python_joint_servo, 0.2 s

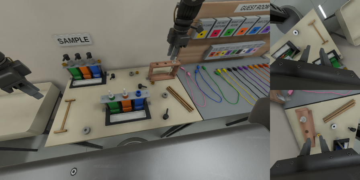R joints 133 28 -130 96 -69 36 58, 544 -281 1016, 0 1 -100, -100 -6 0, 29. L joints 149 49 -121 135 -76 36 121, 364 327 1037, 0 0 -100, 76 65 0, 33. Torso joints 629. Base. Camera 122 -11 1315, 58 -9 -81, -15 -99 0
right.servo_j([2.325, 0.486, -2.275, 1.674, -1.199, 0.624, 1.006])
right.gripper.move(0.029)
left.servo_j([2.594, 0.861, -2.111, 2.363, -1.332, 0.635, 2.112])
left.gripper.move(0.033)
torso.move(0.629)
base.move(0.000, 0.000, 0.000)

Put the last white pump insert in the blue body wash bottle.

right.servo_j([2.299, 0.496, -2.363, 1.517, -1.209, 0.646, 0.824])
left.servo_j([2.594, 0.862, -2.112, 2.362, -1.332, 0.636, 2.111])
